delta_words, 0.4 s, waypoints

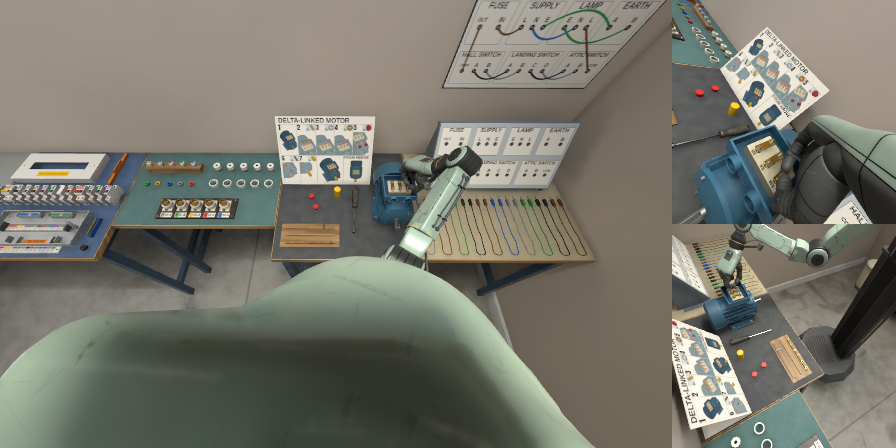R 275 714 558, 0 100 0, -45 0 89, 0, tips 22 43 129, 25 68 131, 8 52 81, -13 50 72. Base. Camera 914, 0 88 48, 100 0 0

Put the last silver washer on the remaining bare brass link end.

R left 1 down 2 tipaway 0t500503499i500497499m500500501r500500501 B500500500
